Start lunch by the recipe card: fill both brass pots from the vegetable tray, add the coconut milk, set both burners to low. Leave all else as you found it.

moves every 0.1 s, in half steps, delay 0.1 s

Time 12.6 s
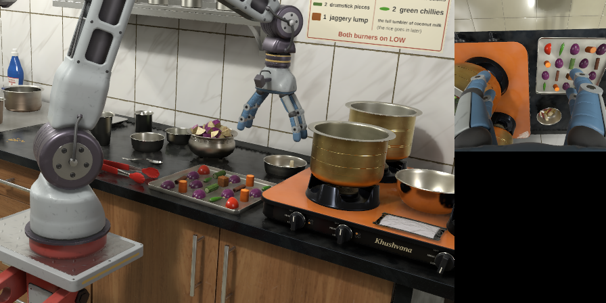C515 R532575576499600500415500553126t518426647i518574647m482574647r482426647e451480540

hold
R490502506
R472506515497500501500
R450512528493500505500
R428516540487500507500
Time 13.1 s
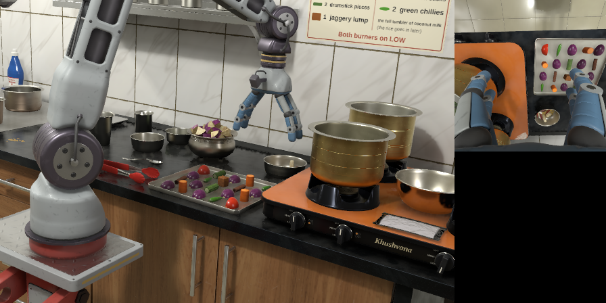C515 R526576580498600498415500553126t518426647i518574647m482574647r482426647e448480540

R416518547484500510500
R413518552484500510500
R423518559483500512500
R438516569486500511500
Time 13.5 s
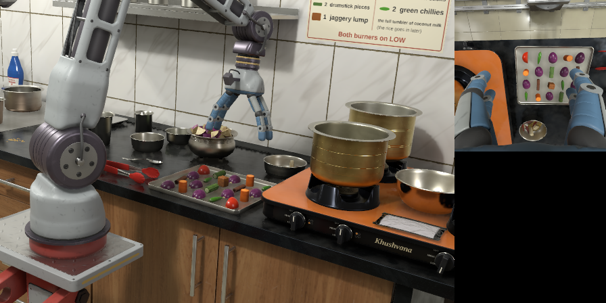C515 R508580590492599485415501553126t518426647i518574647m482574647r482426647e446480545

R466516579486502511500
R495512585486502511500
R504516576489500508500
R493520555493500505500
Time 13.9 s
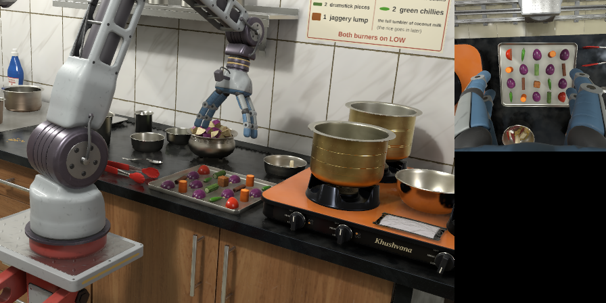C515 R505583607485596475415500553126t518426647i518574647m482574647r482426647e454485559

R489516530
R494508512499500502500
hold
hold
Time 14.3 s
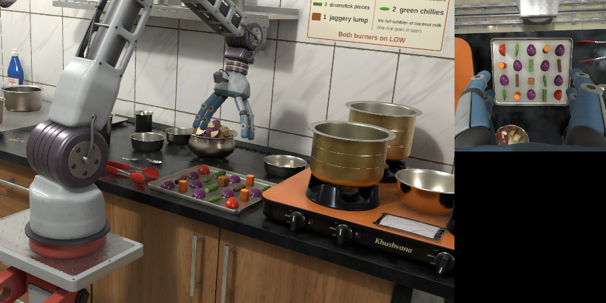C515 R503585611484595474415500553126t518426647i518574647m482574647r482426647e455487563

R501500498
R505502494t500504500i500496500m500496500r500504500
R508506488t500507500i500493500m500493500r500507500
R508508484t500510500i500490500m500490500r500510500
R509508482t500510500i500490500m500490500r500510500
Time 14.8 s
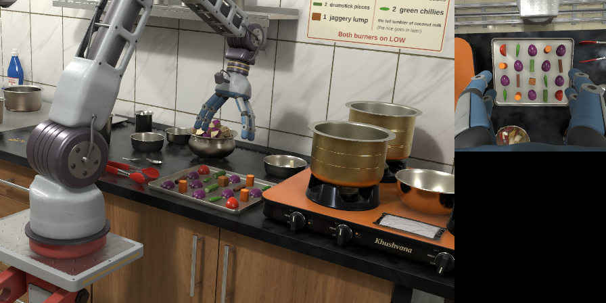C515 R504586609484595474415500553120t518432647i518568647m482568647r482432647e456487562

R509508482500502500500t500509500i500490500m500490500r500510500
R509510482t500507500i500490500m500490500r500510500
R510510480t500505500i500489500m500489500r500511500
R512510481t500505500i500489500m500489500r500511500
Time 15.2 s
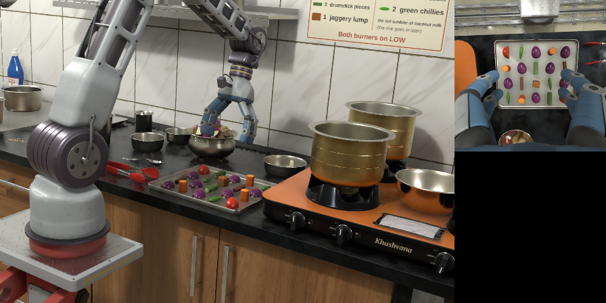C515 R506588605483595474416500554096t518443647i518556647m482556647r482444647e457487561

R509510482t500506500i500489500m500489500r500511500
R509510482t500507500i500489500m500489500r500511500
R510510480501500498500t500508500i500489500m500489500r500511500
R511510483t500508500i500489500m500489500r500511500
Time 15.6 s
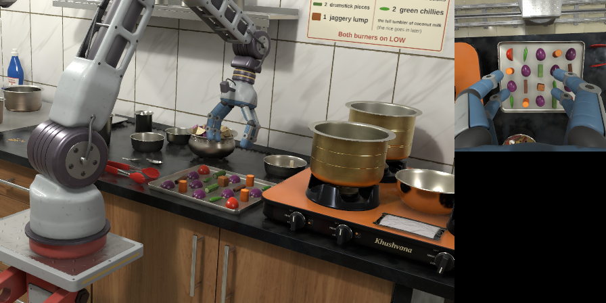C515 R508590601483595474416500554076t518450647i518542647m482542647r482458647e457486559

R509510482t500509500i500488500m500488500r500512500
R511510483500502500500t500509500i500488500m500488500r500512500
R511510483t500509500i500489500m500489500r500507500
R509512482t500510500i500494500m500494500r500506500
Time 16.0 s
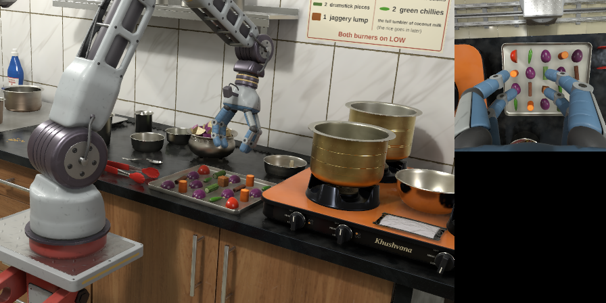C515 R510592598483595475416500555051t518461647i518529647m482529647r482471647e458486558

R509512482t500510500i500496500m500496500r500504500
R509512482
R508514484t500506500
R508514484t500503499i500497499m500497499r500504499
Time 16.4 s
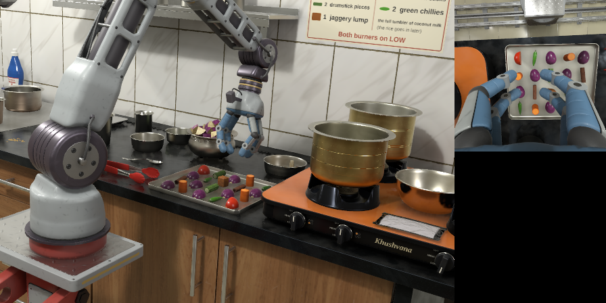C515 R512595594483595475416500555035t518472647i518524647m482524647r482476647e460487557

R508514484t500506498i500492497m500492497r500509497
R508514484500502500500t500502500i500501500m500501500r500500499
R509516487r500497501
R509516487
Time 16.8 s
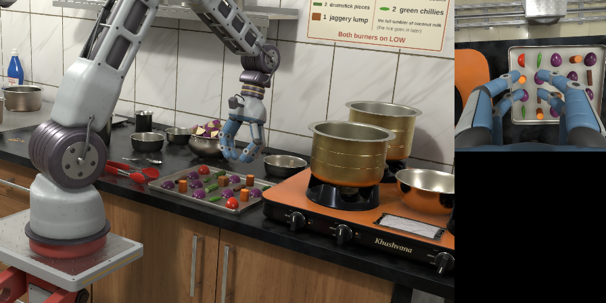C515 R514598590483595475417500556027t518477646i518520646m482520646r482480645e461487557

R507516486501500498500i500502500m500502500r500498501
R507516486
R506518488
R505520489
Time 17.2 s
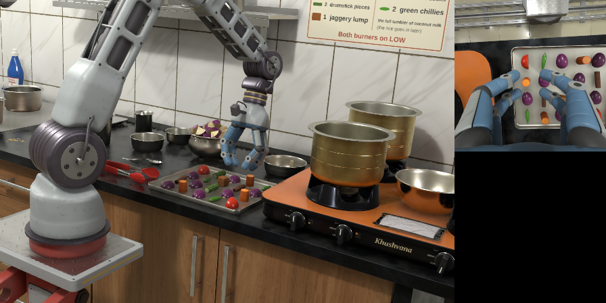C515 R515601588484596476417500556031t518476647i518523646m482523646r482477647e463488556

R505520491
R505520494500502500500
R503520495
R502520496
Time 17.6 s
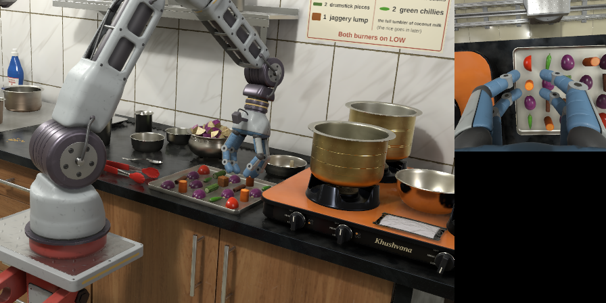C515 R516606586483596476417500556031t518476647i518524646m482524646r482477647e465489557

R501512498
hold
hold
R500514500
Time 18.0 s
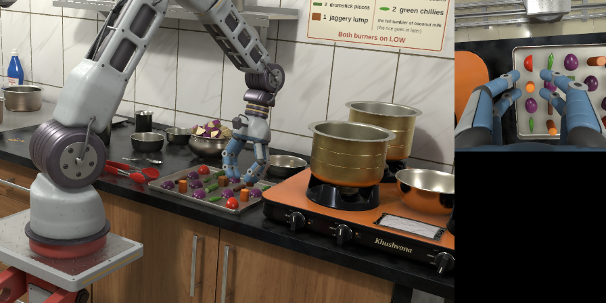C515 R516608585483596476417500556031t518476647i518524646m482524646r482477647e466489557

R502528501
R503536499
R501536498
R500532500
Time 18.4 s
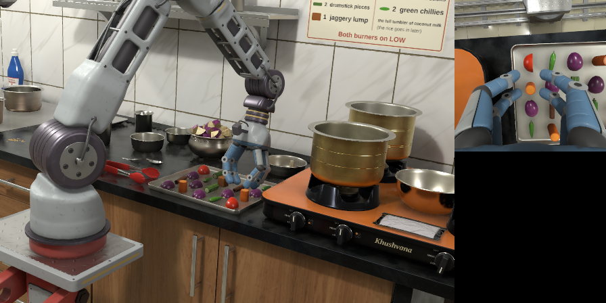C515 R517613585483596476417500556031t518476647i518524646m482524646r482477647e469492560

R500524500t500502500i500499500m500499500r500502500
R500516500t500506500i500496500m500496500r500506500
R500508500
R500504500t500506500i500496500m500496500r500506500
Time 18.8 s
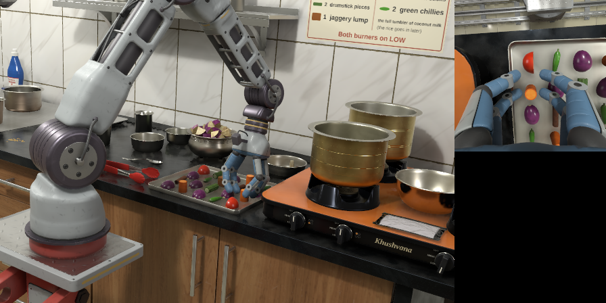C515 R517618585483596476417500556026t518480647i518522646m482522646r482480647e471493561

Rt500504500i500496500m500496500r500504500
Ri500496500m500496500
Ri500499500m500498500r500503499
Rt500504498i500495498m500494498r500508497
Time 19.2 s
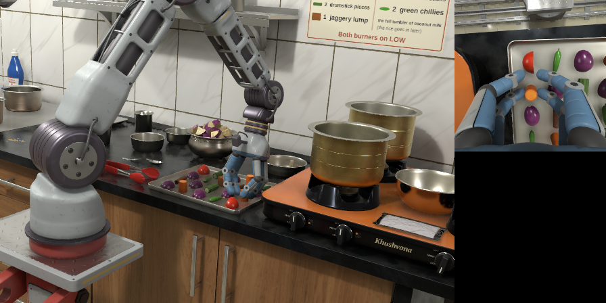C515 R517618585484596476417500556016t518485647i518517646m482519647r482483647e471493561

R500498500t500500499i500498500m500496500r500502499
R500488500t500499500m500495500
R500476500t500498501
R500462500m500494499r500503500
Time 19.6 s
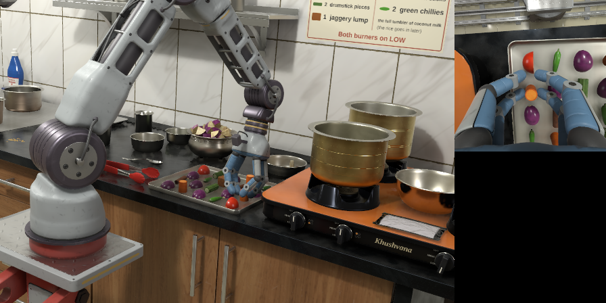C515 R517617585484596476417500556014t518485646i518515646m482518648r482483647e470492560

R500454500
R500458500m500494498
R500468500r500505498
R500484500m500494498r500506498
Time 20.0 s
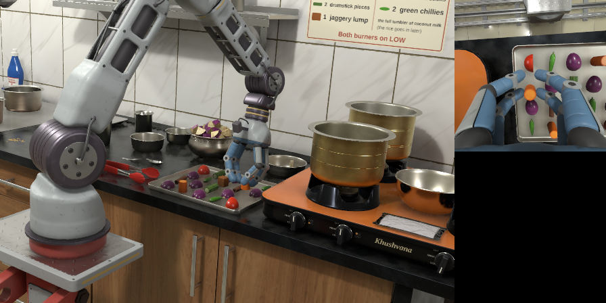C515 R517608585484596476417500556014t518485647i518515646m482516647r482482648e466489557

hold
Rm500494498r500507498
hold
R500496500r500508497
R503476499m500493497
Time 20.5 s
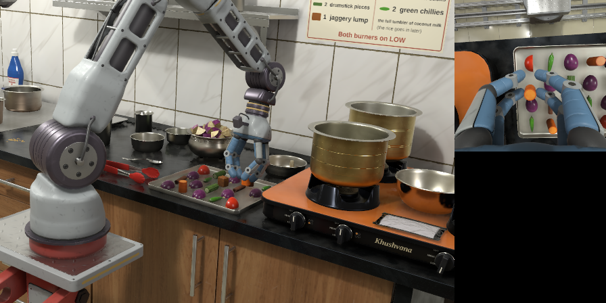C515 R517607585484596476417500556014t518485647i518515646m482516647r482482647e466489557

R508452497503500499500r500509497
R516424495
R522402493503498499500m500492497r500509497
R530392490504498497500
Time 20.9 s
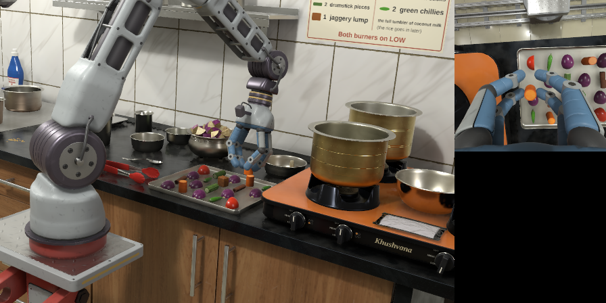C515 R519595585484596477417500556014t518485647i518515646m482517647r482483647e461486552

R538394488r500510497
R546398485501498498500m500491497
R556404483501498498500
R570414477504498497500r500511496
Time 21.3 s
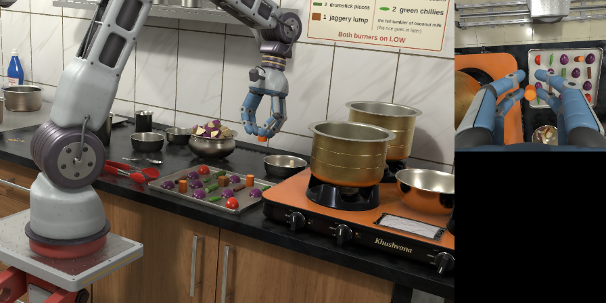C515 R528572582486597479416500555014t518485647i518515646m482517647r482483647e459484548

R581426474m500490497
R591442470503498499500
R600462470501498498500r500511496
R608480468502498496500m500489496r500512496
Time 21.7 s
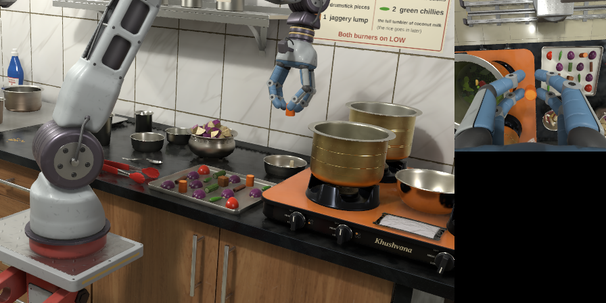C515 R545557576488597482416499554014t518485647i518515646m482517647r482484647e469489548

R610496468
R609508466
R604516467m500488496
R585514474r500512496
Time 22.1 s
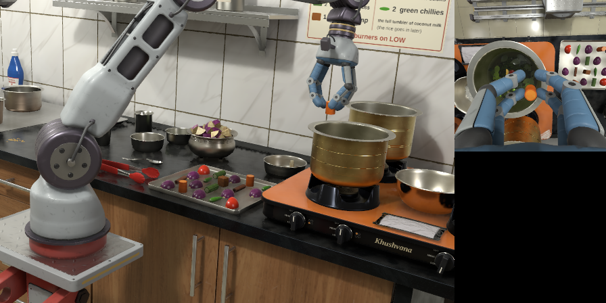C515 R568557569489598482415500553014t518485647i518515646m482517647r482484647e488501549

R561510482
R532504489501500498500m500487495r500513495
hold
hold
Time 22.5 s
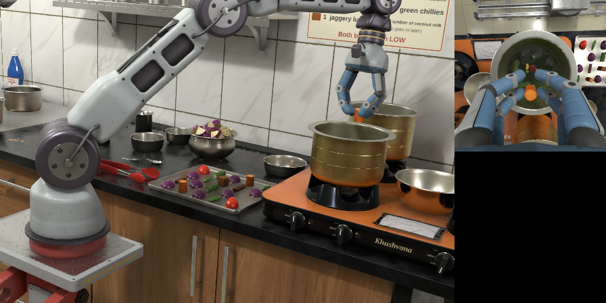C515 R579559565489598483416500554014t518485647i518515646m482517647r482484647e496507549

Rm500486495
Rr500514495
R496506500
R487522495
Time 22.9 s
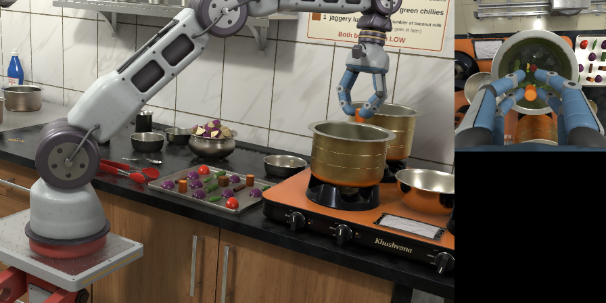C515 R579559566489598483416500553014t518485647i518515646m482517647r482484647e495507549

R481544493m500485495
R483574494r500515495
R488586496t500497500i500503500m500488495r500511495
R495574497t500493500i500507500m500493495r500507495
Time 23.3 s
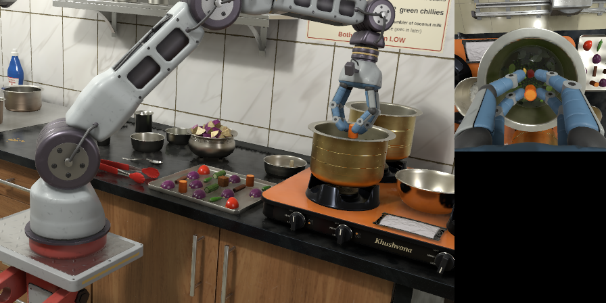C515 R575573564489598483415500553015t518484647i518515646m482516647r482484647e492503548

R498548499t500490500i500510500m500497496r500502496
Rt500490500i500510500m500502497r500498497
R500500500i500507500m500504498r500496498
R500492500m500506499r500495499
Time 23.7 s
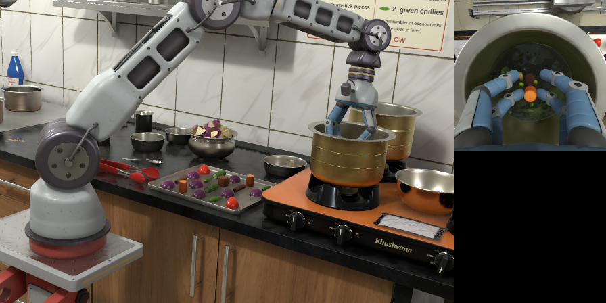C515 R575578564489598483416500554037t518473647i518526646m482518644r482481644e492503548

R499486502m500507501r500494501
R494470508m500507503r500493503
R483448516m500506503r500494503
R468426528499500502500
